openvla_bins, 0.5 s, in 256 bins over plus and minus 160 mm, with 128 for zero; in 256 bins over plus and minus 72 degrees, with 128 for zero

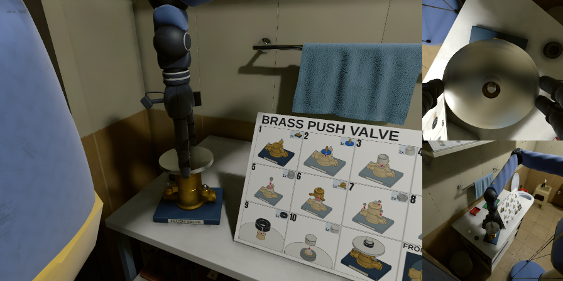R -63 32 684, 7 91 41, -6 -41 91, 127, tips 0 -78 177, 15 71 178, -15 72 178. Camera 1276, -4 -91 -42

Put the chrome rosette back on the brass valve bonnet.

128 132 130 128 128 128 188 128 128 128 128 128 128 128 128 128
